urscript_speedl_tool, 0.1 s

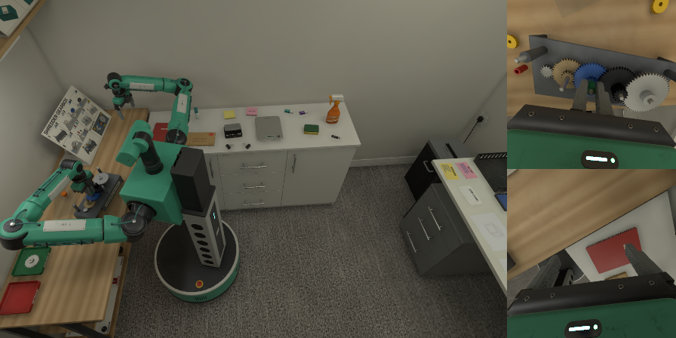R -750 1192 1362, -1 100 0, 28 0 96, 110. L -845 1295 856, -1 100 0, 20 0 98, 14. Base. Camera 1406, 0 79 61, 100 0 0

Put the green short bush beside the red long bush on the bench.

speedl(in_tool([0.000, 0.000, 0.000, 0.00, 0.00, 0.00]), a=5) # right
rq_move(0) # right
speedl(in_tool([0.002, 0.000, -0.100, 0.00, 0.00, 0.00]), a=5) # left
rq_move(255) # left
set_base([0.000, 0.000, 0.00])
